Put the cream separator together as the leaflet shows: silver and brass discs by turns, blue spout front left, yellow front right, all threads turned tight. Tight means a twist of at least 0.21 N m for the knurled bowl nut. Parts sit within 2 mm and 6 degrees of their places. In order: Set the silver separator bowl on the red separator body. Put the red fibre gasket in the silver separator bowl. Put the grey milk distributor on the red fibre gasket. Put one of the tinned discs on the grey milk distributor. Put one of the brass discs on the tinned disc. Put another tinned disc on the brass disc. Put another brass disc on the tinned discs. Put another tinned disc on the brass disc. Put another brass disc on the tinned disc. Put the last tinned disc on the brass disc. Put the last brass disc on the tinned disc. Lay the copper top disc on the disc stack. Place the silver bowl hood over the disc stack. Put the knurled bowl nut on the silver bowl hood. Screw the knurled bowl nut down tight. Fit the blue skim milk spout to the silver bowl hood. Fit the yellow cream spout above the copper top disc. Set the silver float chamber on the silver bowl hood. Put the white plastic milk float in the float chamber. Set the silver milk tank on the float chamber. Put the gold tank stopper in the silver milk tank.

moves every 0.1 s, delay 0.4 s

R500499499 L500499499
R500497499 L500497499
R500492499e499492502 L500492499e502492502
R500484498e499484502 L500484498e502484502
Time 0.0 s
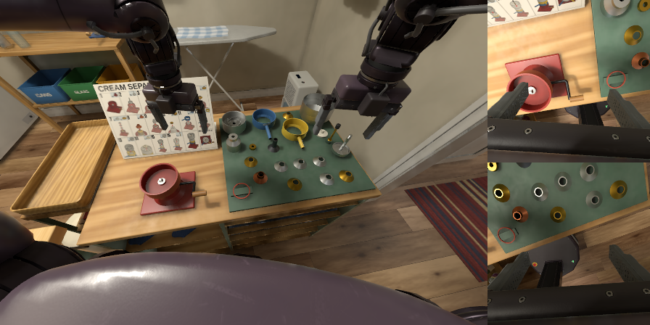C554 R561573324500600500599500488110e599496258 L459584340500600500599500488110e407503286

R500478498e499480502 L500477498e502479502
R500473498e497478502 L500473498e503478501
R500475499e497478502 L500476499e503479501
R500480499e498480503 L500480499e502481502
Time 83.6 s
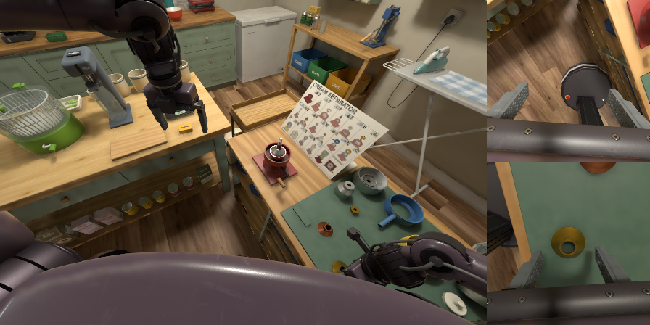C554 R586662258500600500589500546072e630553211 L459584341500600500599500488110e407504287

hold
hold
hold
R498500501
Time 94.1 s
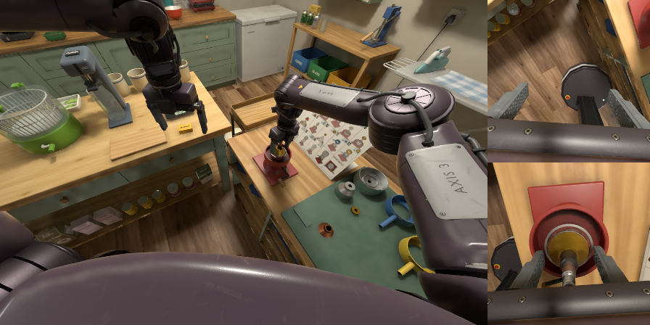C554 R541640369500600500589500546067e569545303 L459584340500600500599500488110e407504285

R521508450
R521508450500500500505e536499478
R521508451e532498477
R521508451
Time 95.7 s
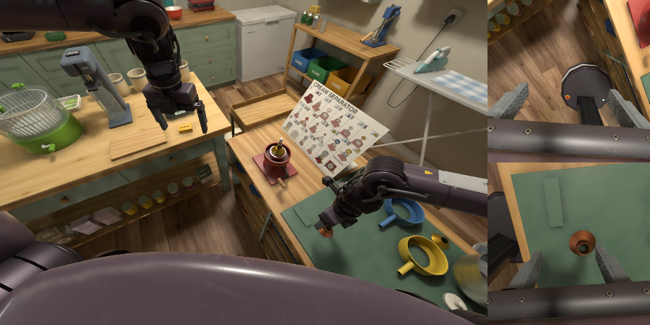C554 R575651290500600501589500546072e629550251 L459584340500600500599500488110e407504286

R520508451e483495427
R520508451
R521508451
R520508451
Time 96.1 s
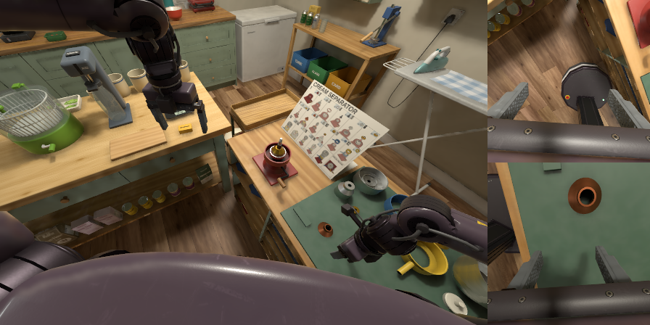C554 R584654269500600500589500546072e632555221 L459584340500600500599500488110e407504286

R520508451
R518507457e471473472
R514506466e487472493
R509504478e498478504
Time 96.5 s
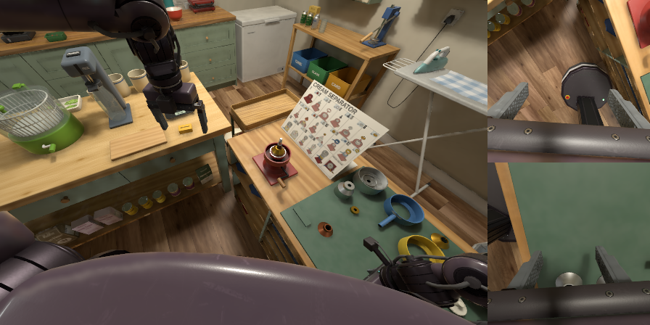C554 R594658248500600500589500546072e620550189 L459584341500600500599500488110e407504287

R504501491
hold
hold
hold
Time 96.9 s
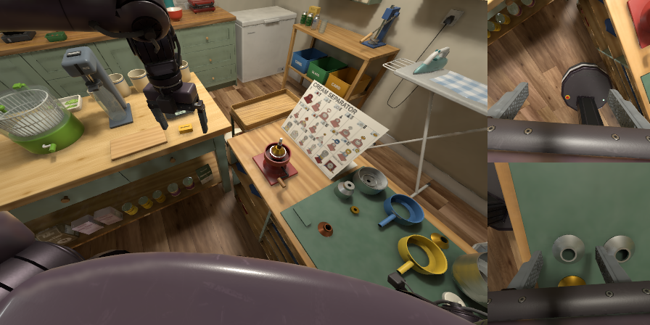C554 R602662230500600500589500546072e609538177 L459584341500600500599500488110e407504287

hold
hold
R498500500
hold
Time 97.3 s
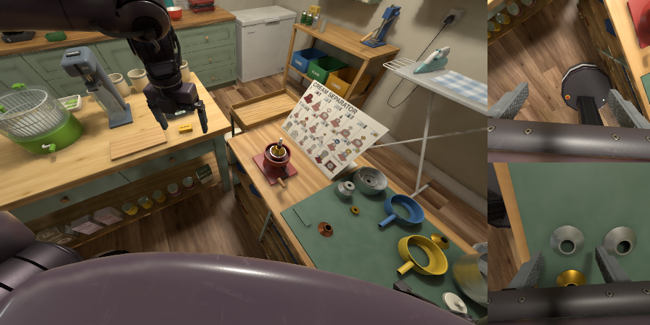C554 R603662227500600500589500546072e608535177 L459584341500600500599500488110e407504287

R498500500
hold
hold
R499505500e509500509
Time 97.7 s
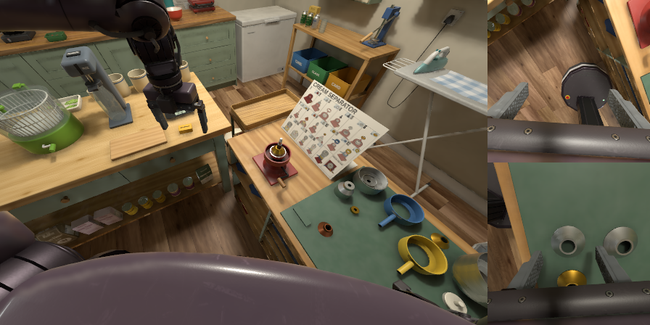C554 R603662227500600500589500546072e608536177 L459584341500600500599500488110e407504287

R499512500e517501518
R499516499
R499515499
R500512499
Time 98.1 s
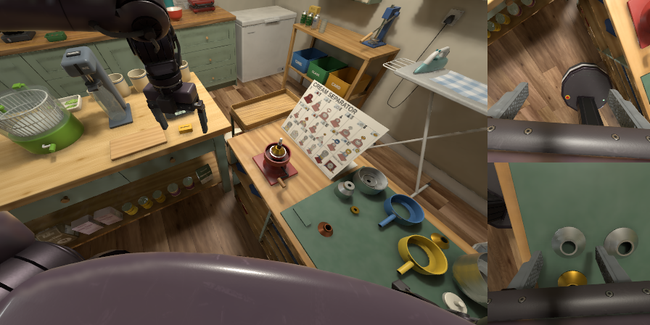C554 R602663228500600500589500546072e609536178 L459584341500600500599500488110e407504287

R500508499e509504511
R499505499e509500512
R499503500e508498511
Re506499510
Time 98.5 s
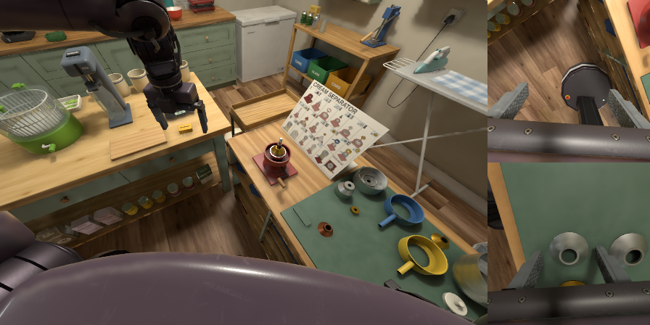C554 R602669227500600500589500546072e615538184 L459584341500600500599500488110e407504287

R499501499
Re504498507
hold
R499500499500500500475
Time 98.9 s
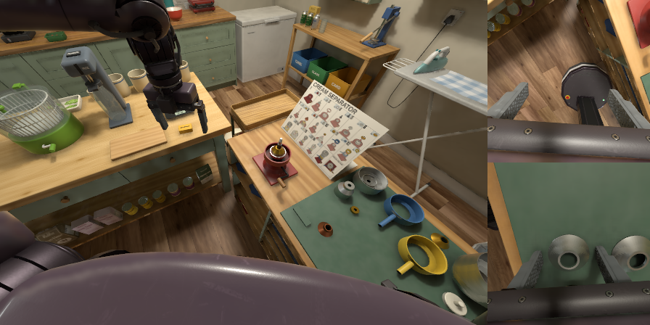C554 R602672228500600500589500546072e618538188 L459584341500600500599500488110e407504287

hold
hold
hold
hold
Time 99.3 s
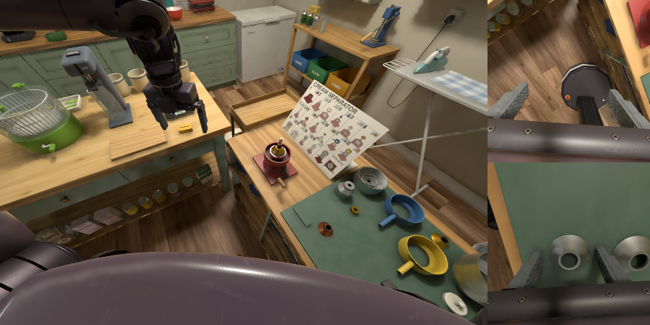C554 R602672227500600500589500546072e620537191 L459584341500600500599500488110e407504287

hold
hold
hold
R498490503
R495481509
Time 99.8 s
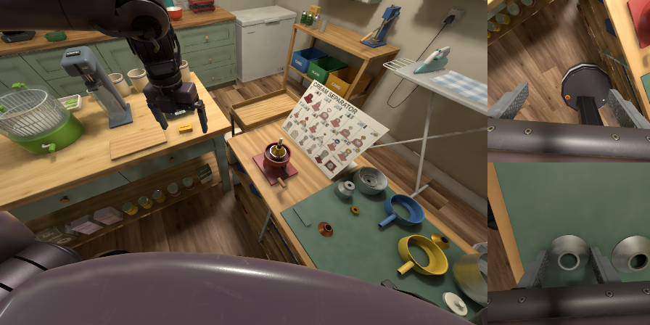C554 R602672227500600500589500546057e620537191 L459584341500600500599500488110e407504287

R488480522
R483483536
R480484544
R480483546
R480483546
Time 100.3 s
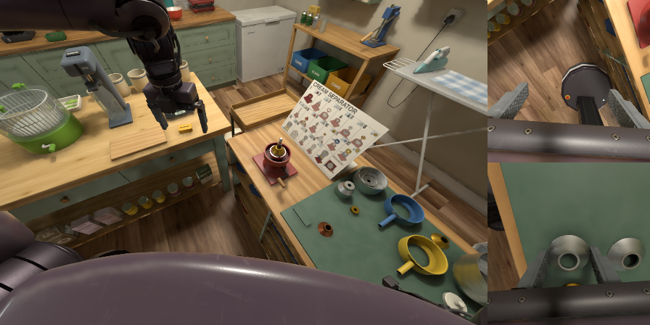C554 R601667231500600500589500546057e618535190 L459584341500600500599500488110e407504287

R479483545
R479483545
R478483546
R479484546
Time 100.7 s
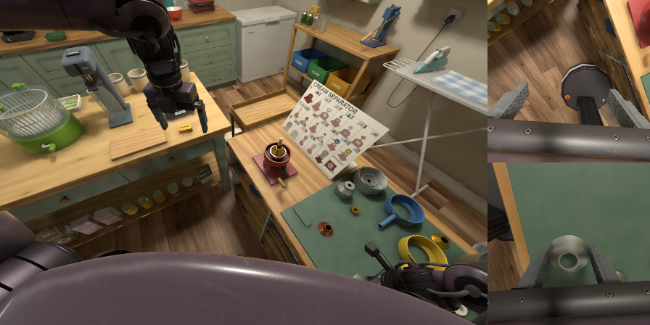C554 R592659250500600500589500546057e625542199 L459584341500600500599500488110e407504287

R479484546
R479483546e496509559
R479482546e492502557
R479483546e488496555
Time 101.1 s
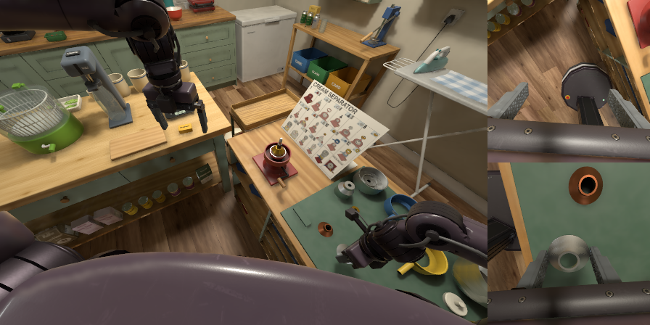C554 R583652271500600500589500546057e632553221 L459584341500600500599500488110e407504287

R478484545e484486554
R479483546e480479551 Le502500502
R479482546e477474546
R479483545e472470543
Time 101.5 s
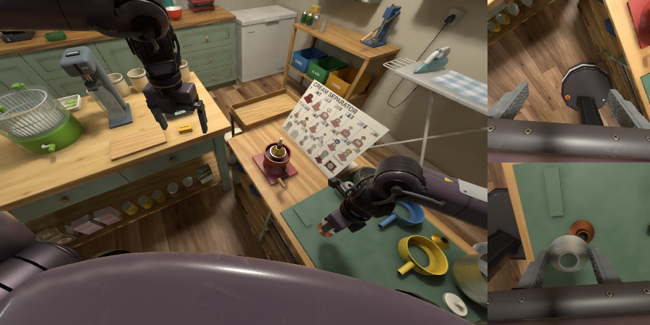C554 R574645292500600500589500546057e631557245 L459584340500600500599500488110e407504286

R479483545e467467540
R480482546e464469536
R480482546e465478531
R480483546e465489529
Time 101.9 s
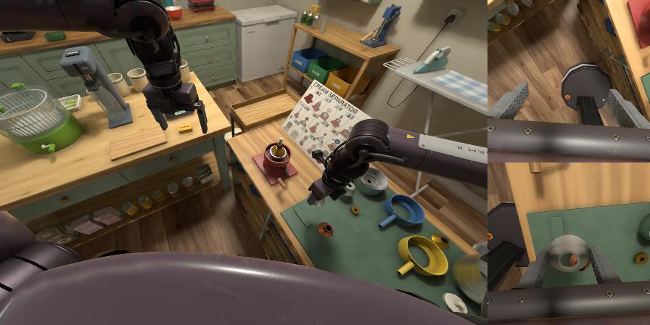C554 R565638312500600500589500546057e622549267 L459584340500600500599500488110e407504286

R480483545e464494527
R480483545e460494526
R480483545e453489524
R480485546e449492522
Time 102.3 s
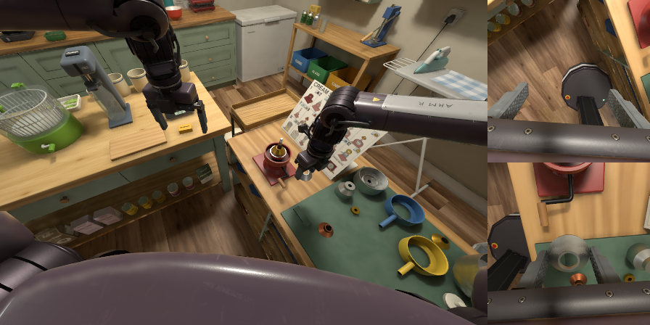C554 R557630333500600500589500546057e608536283 L459584340500600500599500488110e407504286

R480487545e446501521
R483494537
R488499528
R495501514
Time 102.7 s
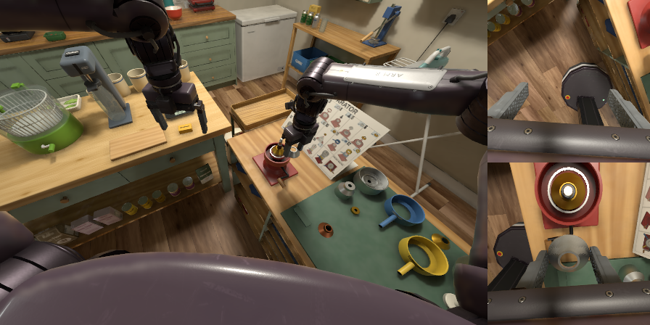C554 R548623354500600499589500546057e590532294 L459584340500600500599500488110e407504285

hold
hold
hold
hold
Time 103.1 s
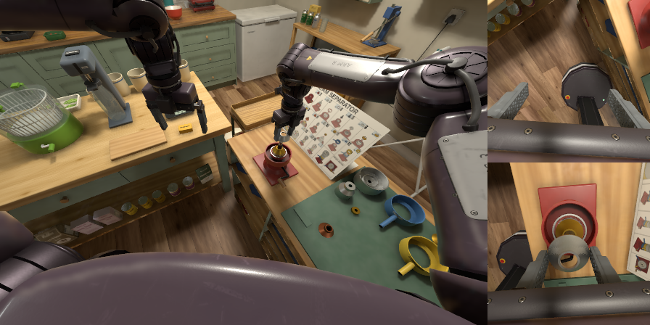C554 R541621369500600500589500546057e570533301 L459584340500600500599500488110e407504285

hold
R501500498
R502500497
hold
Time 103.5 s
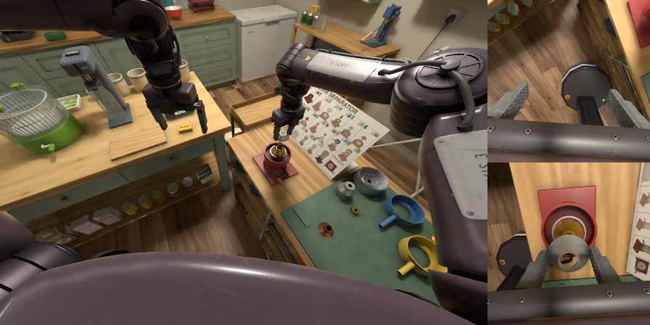C554 R541621370500600500589500546057e569534301 L459584340500600500599500488110e407504285

hold
hold
R501499498
R501501498
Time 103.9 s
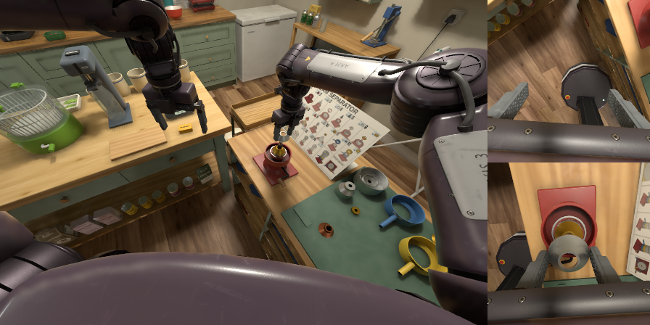C554 R541622369500600500589500546057e569534301 L459584340500600500599500488110e407504285

R501505498
R501513498
R501523499
R501526499
R501520498
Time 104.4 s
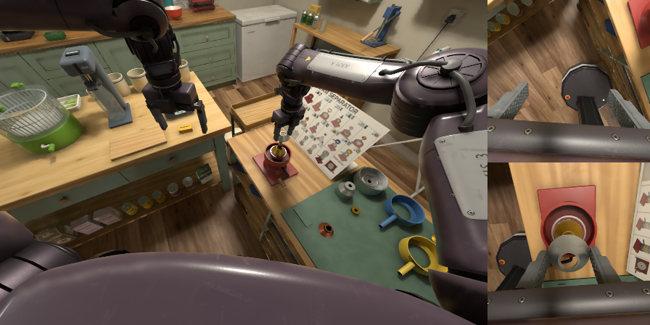C554 R541622370500600500589500546057e569534301 L459584340500600500599500488110e407504285

R501514498
R501513498
R501513498
R500513498
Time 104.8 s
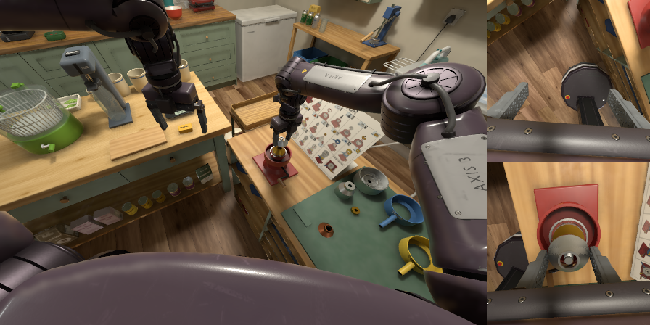C554 R541631370500600500589500546057e569539302 L459584340500600500599500488110e407504285

R501512498
R501508498
R501505498
R501502498
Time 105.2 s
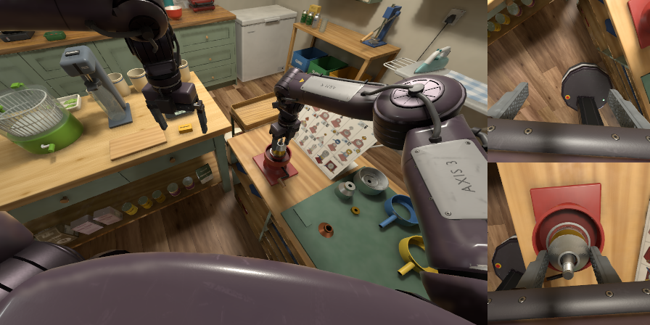C554 R541637370500600500589500546057e568543303 L459584340500600500599500488110e407504285

hold
hold
hold
hold
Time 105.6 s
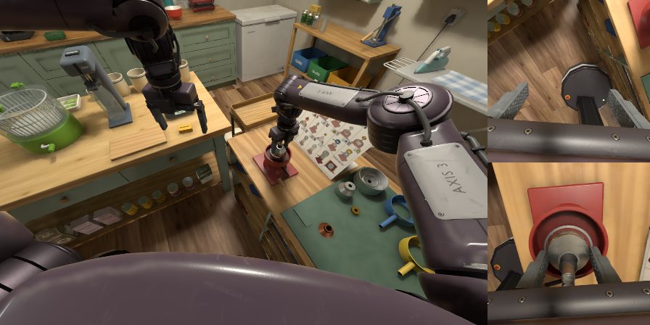C554 R541642370500600500589500546057e568546303 L459584340500600500599500488110e407504285

hold
hold
R501499498500500500510
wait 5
R502493497
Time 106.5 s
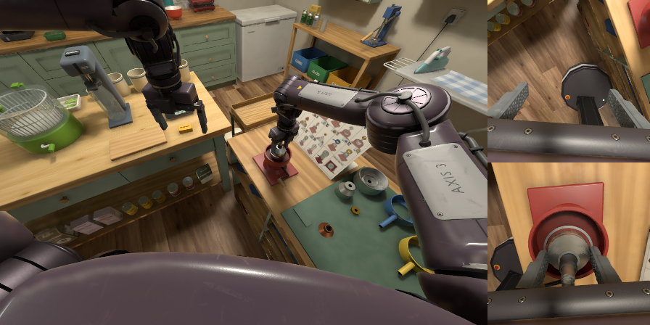C554 R541642370500600500589500546062e568546303 L459584340500600500599500488110e407504285

R504481496
R512478491e513483496
R526485482
R538494475
R545502472
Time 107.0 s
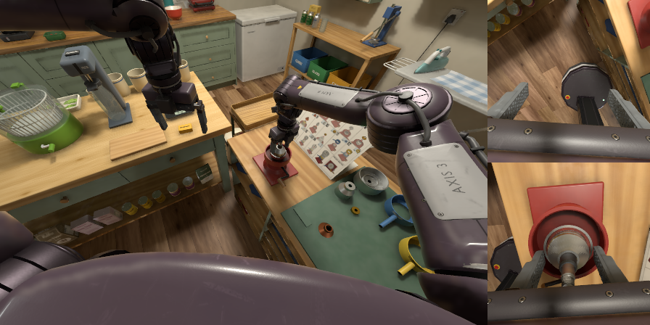C554 R542641370500600500589500546067e568546303 L459584340500600500599500488110e407504285

R547507471
R547509471e539498479
R546508471500500500505e535499478
R546507470
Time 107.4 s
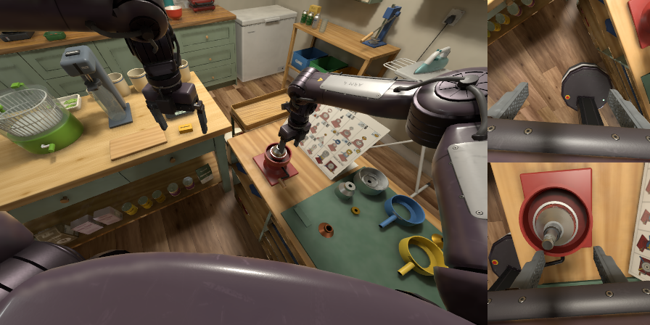C554 R552634363500600500589499546067e582539299 L459584340500600500599500488110e407504285

R546508470e534509473
R546508471
R547508471
R546507472
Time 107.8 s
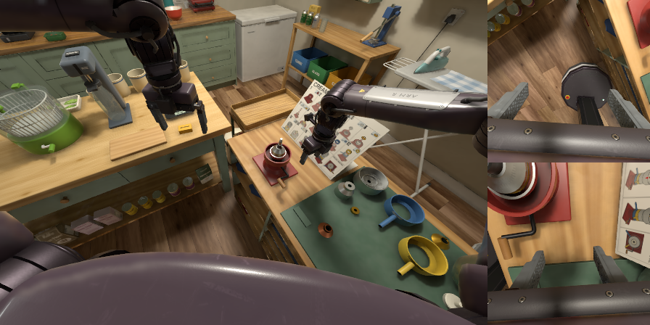C554 R572638351500600500589500546067e601537289 L459584340500600500599500488110e407504285

R546508471e523511469
R546508471e521512468
R545508471
R545507471e514513471
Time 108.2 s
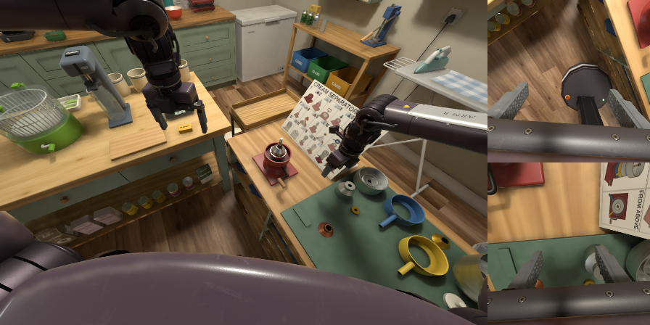C554 R593641339500600500589500546072e616540275 L459584340500600500599500488110e407504286

R546507471e512512471
R546508471
R545507472
R545507471
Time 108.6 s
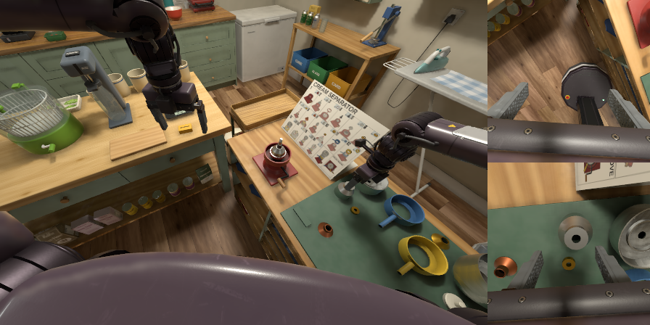C554 R613646326500600500589500546072e626544260 L459584340500600500599500488110e407504286

R545507471
R545507471
R545508472
R545508472
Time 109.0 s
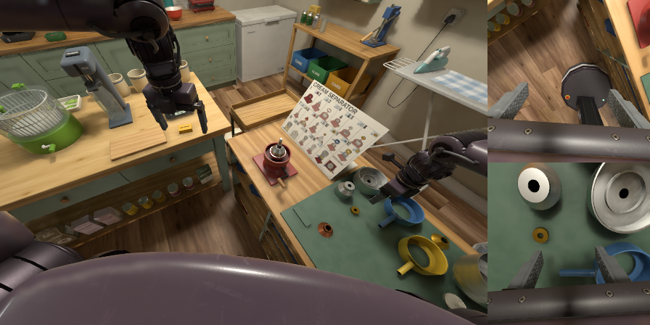C554 R634649314500600500589500546072e630549246 L459584340500600500599500488110e407504286

R545507471
R545507471
R545508472
R544510472e498511514
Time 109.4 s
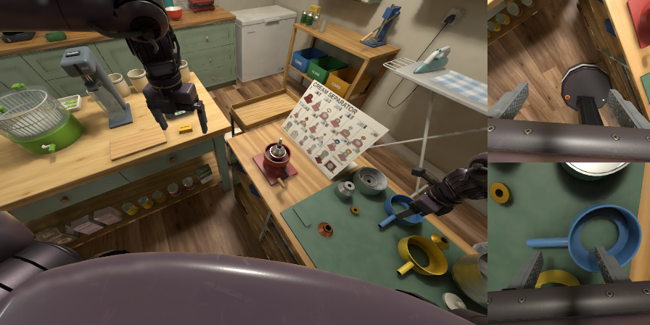C554 R654653301500600500589500546072e632552238 L458584340500600500599500488110e406504286

R539511475
R531510480
R520506488
R507501494
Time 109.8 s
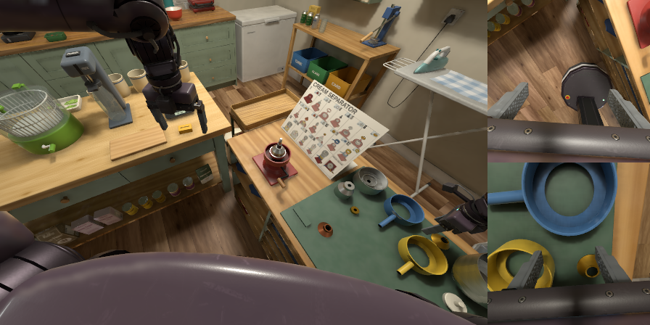C554 R675657289500600500589500546072e632553238 L458584340500600500599500488110e406504286

hold
R498498499
hold
R497503500
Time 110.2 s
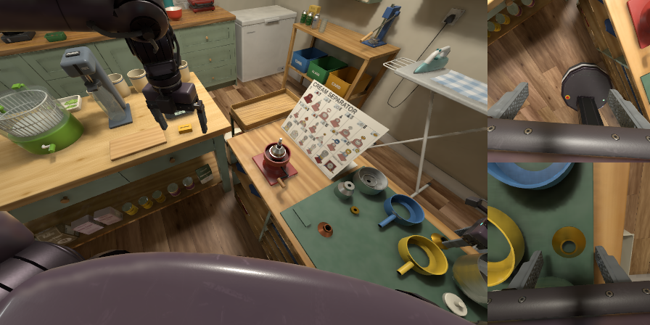C554 R689662280500600500589500546072e630559245 L458584340500600500599500488110e406504286

R496509501
R496513501
R497515500
R498513499
